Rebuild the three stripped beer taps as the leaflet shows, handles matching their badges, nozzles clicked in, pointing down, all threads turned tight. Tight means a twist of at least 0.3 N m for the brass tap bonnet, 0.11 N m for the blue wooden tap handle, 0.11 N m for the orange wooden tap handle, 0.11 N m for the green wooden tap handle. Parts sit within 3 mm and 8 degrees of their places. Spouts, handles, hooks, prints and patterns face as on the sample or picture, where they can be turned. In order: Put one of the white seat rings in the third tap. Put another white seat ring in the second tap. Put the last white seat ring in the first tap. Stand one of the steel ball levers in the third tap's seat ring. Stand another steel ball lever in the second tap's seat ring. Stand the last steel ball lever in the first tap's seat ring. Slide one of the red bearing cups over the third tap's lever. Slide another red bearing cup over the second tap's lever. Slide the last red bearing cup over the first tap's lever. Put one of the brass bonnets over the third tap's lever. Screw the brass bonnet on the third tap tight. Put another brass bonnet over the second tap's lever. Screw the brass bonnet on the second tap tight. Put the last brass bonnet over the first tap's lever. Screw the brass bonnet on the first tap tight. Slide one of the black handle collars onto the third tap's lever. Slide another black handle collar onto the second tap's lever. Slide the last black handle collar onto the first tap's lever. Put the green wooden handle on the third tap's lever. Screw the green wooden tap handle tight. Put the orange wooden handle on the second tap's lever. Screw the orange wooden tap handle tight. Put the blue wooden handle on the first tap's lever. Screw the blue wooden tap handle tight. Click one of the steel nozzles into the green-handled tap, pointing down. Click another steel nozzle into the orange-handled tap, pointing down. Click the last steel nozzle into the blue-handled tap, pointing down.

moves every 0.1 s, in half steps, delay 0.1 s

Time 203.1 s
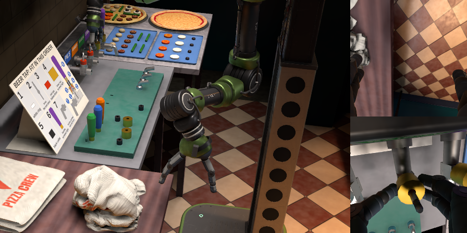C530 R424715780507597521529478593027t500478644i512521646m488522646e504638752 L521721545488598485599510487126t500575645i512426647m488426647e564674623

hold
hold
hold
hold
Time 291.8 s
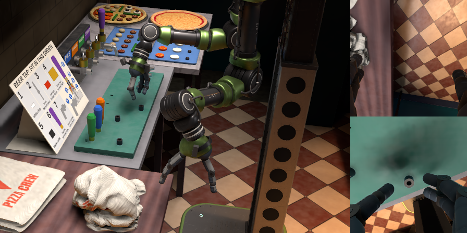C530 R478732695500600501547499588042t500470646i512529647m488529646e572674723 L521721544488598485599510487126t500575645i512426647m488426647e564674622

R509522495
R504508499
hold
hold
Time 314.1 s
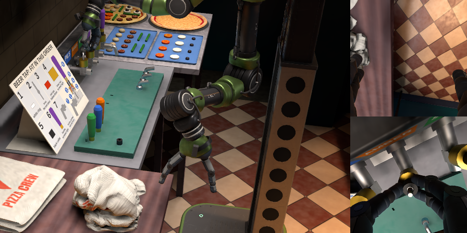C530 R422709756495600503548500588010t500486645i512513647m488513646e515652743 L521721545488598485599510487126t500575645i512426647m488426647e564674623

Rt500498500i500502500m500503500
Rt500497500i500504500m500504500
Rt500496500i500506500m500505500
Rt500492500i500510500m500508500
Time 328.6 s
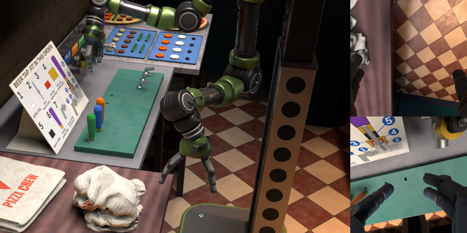C530 R433704705501600502522497598043t500469646i512529647m488529647e522659721 L521721544488598485599510487126t500575645i512426647m488426647e564674623

R520478374498460501500
R518478374497462499500
R517478372497462499500
R515480373497460499500
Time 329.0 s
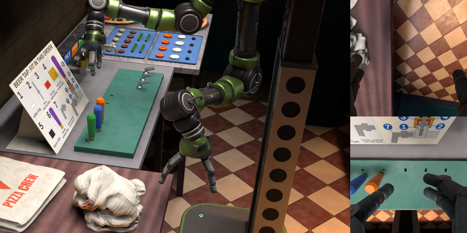C530 R436701683501600502498498600043t500469646i512529647m488529647e519657713 L521721544488598485599510487126t500575645i512426647m488426647e564674623

R515480373498460501500
R513480374498460501500
R512480376498460501500
R511482379498460501500
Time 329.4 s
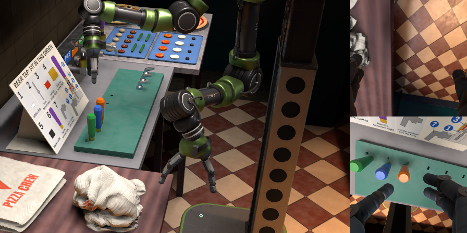C530 R438698661500600502474499597043t500469646i512529647m488529647e514651703 L521721544488598485599510487126t500575645i512426647m488426647e564674623

R510486383498462501500
R508488396498468501500
R508492415498474501500
R506496441498482501500
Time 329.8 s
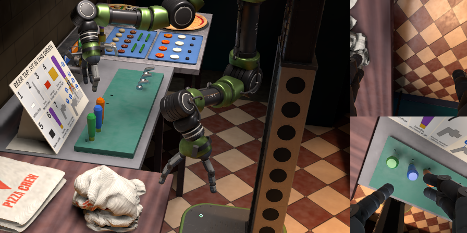C530 R439696641500600501454499589043t500469646i512529647m488529647e509642692 L521722544488598485599510487126t500575645i512426647m488426647e564674623

R505500465498488501500
R503500484
hold
hold
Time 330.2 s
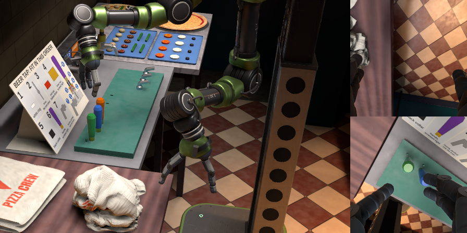C530 R439696634500600501448499585043t500469646i512529647m488529647e507639689 L521721544488598485599510487126t500575645i512426647m488426647e564674623

hold
R503500501
R503508501e496504499 L503508501e499510498
R503524501e496520499 L503524501e499526498
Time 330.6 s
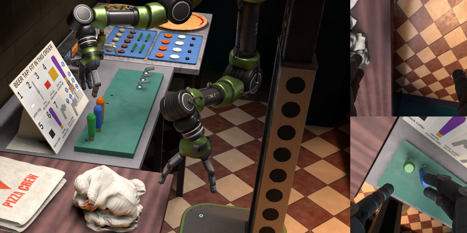C530 R439696634500600500448500585043t500469646i512529647m488529647e507639689 L521722544488598485599510487126t500575645i512426647m488426647e564674623

R503542501e496536499 L503544501e499542498
R503558503e497546499 L501558502e499550498
R503558501e497546499 L501558502e499552498
R503554501e497546499 L501552502e499550498
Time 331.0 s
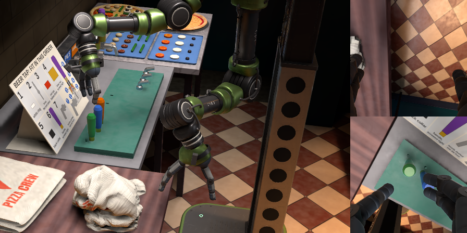C530 R440705634500600500448500585043t500469646i512529647m488529647e507646689 L521731544488598485599510487126t500575645i512426647m488426647e564681623

R503548501e497546499 L503548501e499550498
R503546503e497546499 L503546501e499550498
R503538503e497546499 L503538501e499550498
R503522501e497536499 L503522501e499540498
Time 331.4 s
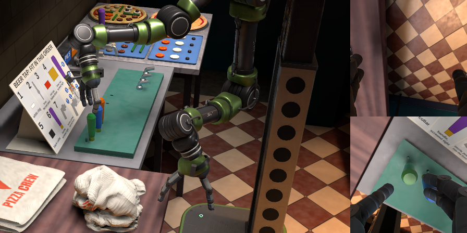C530 R440714634500600500448500585043t500469646i512529647m488529647e507655689 L521739544488598485599510487126t500575645i512426647m488426647e564690623

R503508501 L503508501
hold
hold
R503512503499498498500
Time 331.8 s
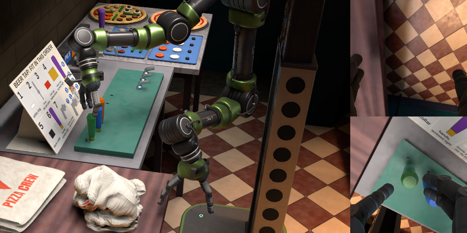C530 R439715634500600500448500585043t500469646i512529647m488529647e507658689 L521740544488598485599510487126t500575645i512426647m488426647e564693623

R504528505
R504546505
R503558503
R503562503
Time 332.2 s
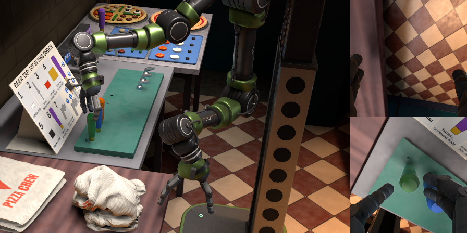C530 R440722635501600500447500585043t500469646i512529647m488529647e507657689 L521740544488598485599510487126t500575645i512426647m488426647e564693623

R503560501
R503550501
R503540501
R501526502
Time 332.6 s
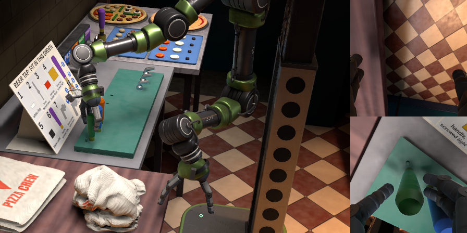C530 R440731634501600500447500585043t500469646i512529647m488529647e504654688 L521740544488598485599510487126t500575645i512426647m488426647e564693623

R503518503
hold
hold
R503500501
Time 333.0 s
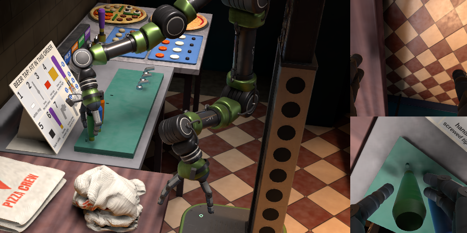C530 R440734635501600500447500585043t500469646i512529647m488529647e504652687 L521740544488598485599510487126t500575645i512426647m488426647e564693623

hold
R503498501
Rt500505500i500496500m500495500
Ri500495500m500494500
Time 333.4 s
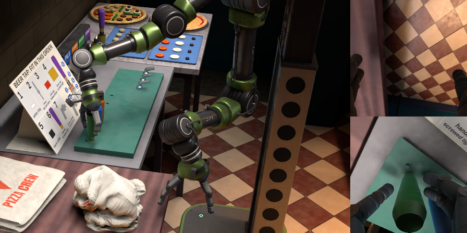C530 R439734634501600500447500585042t500470646i512529647m488529647e503652687 L521740544488598485599510487126t500575645i512426647m488426647e564693623

Rt500505500
Rt500506500i500495500m500494500
Rt500505500i500495500m500494500
Rt500505500i500495500m500494500
